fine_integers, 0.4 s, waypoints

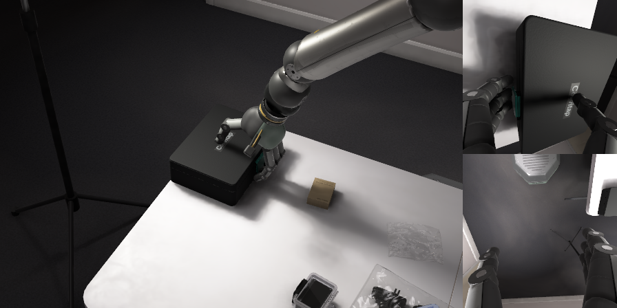R 558 6 458, 0 0 -100, 0 100 0, 126, tips 0 -75 145, 23 74 147, 0 74 147, -23 74 147. L 477 516 56, 36 -1 -93, 93 -2 36, 95, tips 0 62 143, 23 -50 147, 0 -51 146, -23 -52 147. Camera 122 1362 943, 30 -65 -69, -90 -44 3
55809,635,45754,-9,-31414,20,12610,0,-7529,14509,2303,7362,14674,0,7362,14674,-2303,7362,14674,47747,51628,5601,20342,19976,3657,9536,0,6184,14258,2303,-4993,14695,0,-5121,14643,-2303,-5153,14651

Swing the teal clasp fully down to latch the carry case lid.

55970,729,45680,-10,-31407,24,12610,0,-7528,14510,2303,7360,14675,0,7360,14675,-2303,7360,14675,47556,51592,3860,20746,20297,3030,7794,0,4032,14466,2303,-4953,14697,0,-3932,14648,-2303,-3957,14658
